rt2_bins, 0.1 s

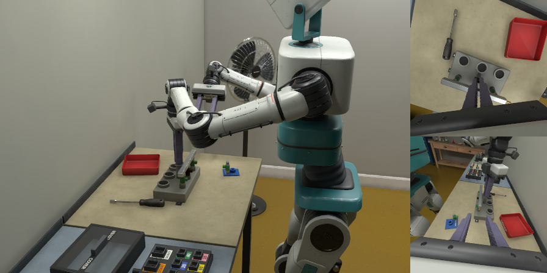R 432 -239 950, 3 82 -57, 100 -4 0, 44. L 475 -21 882, -1 0 -100, 46 -89 0, 7. Base. Camera 91 1486 1588, 17 -91 -37, -98 -19 0

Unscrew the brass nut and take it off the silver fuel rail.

0 128 128 128 128 128 128 168 128 128 128 128 128 173 255 128 128 128
